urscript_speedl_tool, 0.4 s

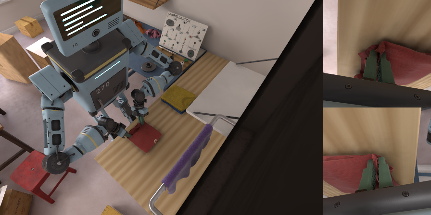R -258 1054 536, 43 90 9, -69 27 67, 8. L -180 1055 628, 2 89 -45, 82 -27 -50, 5. Base. Camera 1854, -3 81 58, 100 4 0

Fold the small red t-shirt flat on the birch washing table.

speedl(in_tool([0.000, -0.001, -0.002, -0.03, -0.10, 0.02]), a=5) # right
rq_move(239) # right
speedl(in_tool([-0.009, -0.028, -0.026, 0.16, 0.08, 0.01]), a=5) # left
rq_move(163) # left
set_base([0.000, 0.000, 0.000])
